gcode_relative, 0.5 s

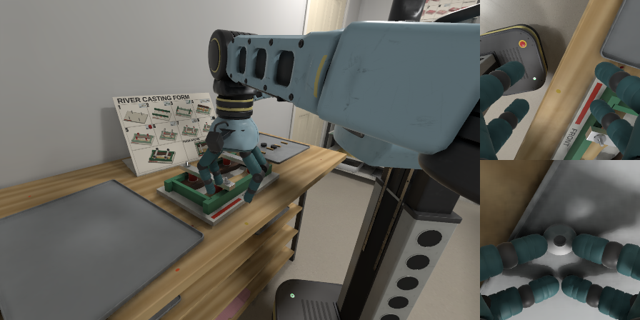R 508 -501 -3, 0 0 -100, -2 -100 0, 15, tips 19 -16 108, 19 16 108, -19 9 109, -19 -9 109. L 393 237 171, 0 0 -100, 98 -22 0, 56, tips 19 36 131, 19 -36 131, -19 -36 131, -19 36 131. Base. Camera 351 587 376, 8 -92 -39, -99 -10 4

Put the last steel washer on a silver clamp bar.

T1 G91 G1 X0.0 Y0.0 Z0.0 A0.0 B0.0 C0.0 S0.0
T1 M100 (thumb) 0.0 2.8 -1.2
T1 M100 (index) 0.0 -4.8 -2.1
T1 M100 (middle) 0.0 -2.8 -3.5
T1 M100 (ring) 0.0 2.8 -3.5
T2 G91 G1 X0.0 Y0.0 Z0.0 A0.0 B0.0 C0.0 S56.2
